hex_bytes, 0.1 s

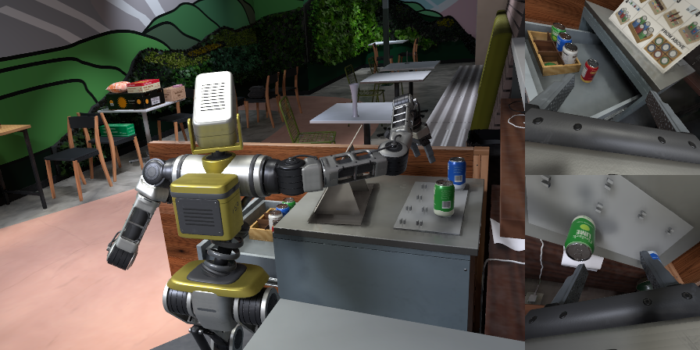R 519 501 1589, 36 93 9, -25 0 97, 81. L -279 630 1710, 89 33 31, 39 -25 -88, 110. Base. Camera 950, -3 31 95, 100 10 0

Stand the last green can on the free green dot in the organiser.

81B73486B8467C289E434800800800800800800000800800800
